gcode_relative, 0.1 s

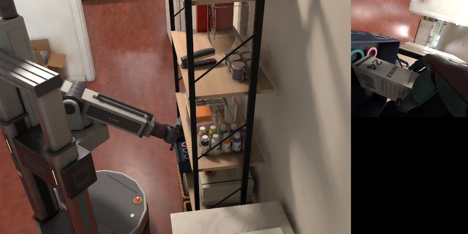R 512 -309 160, 83 -33 -45, 37 93 1, 77, tips 15 1 122, 21 92 122, 4 93 123, -12 94 120, -28 94 102. Camera -773 -1304 1396, 62 53 -58, 62 -78 -4

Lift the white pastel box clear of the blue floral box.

G91 G1 X6.3 Y-3.8 Z-4.2 A0.3 B0.3 C-1.7 S72.1
M100 (thumb) 0.0 3.1 0.0
M100 (index) 0.0 -2.3 -0.1
